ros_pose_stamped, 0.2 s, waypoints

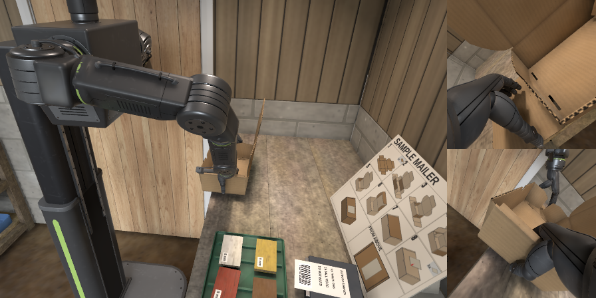R 389 90 857, 0 4 -100, 0 100 4, 25, tips 13 21 104, 18 60 105, 4 56 104, -10 61 102, -23 73 92. L 377 349 872, 0 -5 -100, -100 4 0, 81, tips 12 10 103, 18 -89 104, 3 -89 106, -10 -90 102, -24 -88 86. Base. Camera 466 -686 1440, -9 87 -48, 99 11 2
right_pose: {position: {x: 0.3889, y: 0.0905, z: 0.8569}, orientation: {x: 0.002, y: 1.000, z: 0.018, w: 0.002}}
right_gripper: {position: 0.0251}
right_thumb: {thumb_x: 0.0129, thumb_y: 0.0206, thumb_z: 0.1039}
right_index: {index_x: 0.0177, index_y: 0.0604, index_z: 0.1045}
right_middle: {middle_x: 0.0040, middle_y: 0.0561, middle_z: 0.1042}
right_ring: {ring_x: -0.0103, ring_y: 0.0610, ring_z: 0.1018}
right_little: {little_x: -0.0229, little_y: 0.0734, little_z: 0.0922}
left_pose: {position: {x: 0.3769, y: 0.3494, z: 0.8719}, orientation: {x: 0.694, y: -0.720, z: 0.018, w: 0.020}}
left_gripper: {position: 0.0806}
left_thumb: {thumb_x: 0.0124, thumb_y: 0.0104, thumb_z: 0.1033}
left_index: {index_x: 0.0179, index_y: -0.0890, index_z: 0.1039}
left_middle: {middle_x: 0.0025, middle_y: -0.0886, middle_z: 0.1056}
left_ring: {ring_x: -0.0104, ring_y: -0.0900, ring_z: 0.1018}
left_little: {little_x: -0.0236, little_y: -0.0882, little_z: 0.0855}
base: {forward: 0.0000, left: 0.0000, turn_left: 0.000}

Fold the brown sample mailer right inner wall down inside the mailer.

right_pose: {position: {x: 0.3895, y: 0.0868, z: 0.8604}, orientation: {x: 0.002, y: 0.995, z: 0.098, w: 0.003}}
right_gripper: {position: 0.0106}
right_thumb: {thumb_x: 0.0144, thumb_y: 0.0545, thumb_z: 0.0889}
right_index: {index_x: 0.0170, index_y: 0.0423, index_z: 0.0993}
right_middle: {middle_x: 0.0041, middle_y: 0.0447, middle_z: 0.0993}
right_ring: {ring_x: -0.0102, ring_y: 0.0570, ring_z: 0.1008}
right_little: {little_x: -0.0231, little_y: 0.0739, little_z: 0.0925}
left_pose: {position: {x: 0.3773, y: 0.3474, z: 0.8727}, orientation: {x: 0.692, y: -0.721, z: 0.022, w: 0.018}}
left_thumb: {thumb_x: 0.0129, thumb_y: 0.0105, thumb_z: 0.1033}
left_index: {index_x: 0.0179, index_y: -0.0894, index_z: 0.1049}
left_middle: {middle_x: 0.0037, middle_y: -0.0894, middle_z: 0.1054}
left_ring: {ring_x: -0.0104, ring_y: -0.0899, ring_z: 0.1019}
base: {forward: 0.0000, left: 0.0006, turn_left: 0.000}
